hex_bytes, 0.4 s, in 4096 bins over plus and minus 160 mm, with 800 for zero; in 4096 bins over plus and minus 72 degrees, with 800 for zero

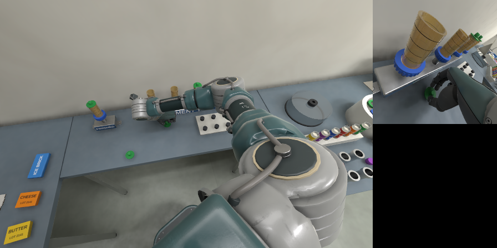R -101 679 446, -1 100 0, 75 1 66, 21, tips 15 28 124, 23 65 125, 6 64 125, -10 41 66, -22 39 60. Base. Head -38 58. Camera 709, 0 85 53, 100 0 0

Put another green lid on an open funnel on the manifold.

7FF80182E800800800EA880283B8008007C28018007B2801800800800800800800800800800800800
